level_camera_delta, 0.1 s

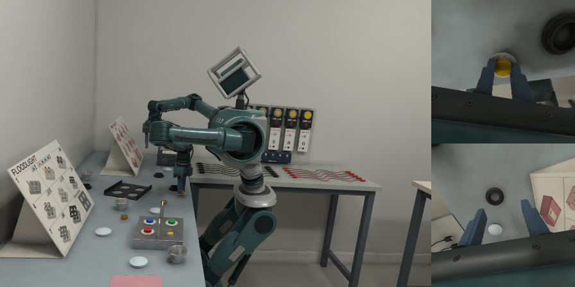R -290 402 1765, 0 100 -1, -100 0 -1, 55. L -110 545 1529, 1 100 0, 27 0 96, 24. Base. Camera 574, 2 20 98, 100 -9 0

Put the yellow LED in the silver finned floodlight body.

R500498548 L499484457499500498490 B500500500
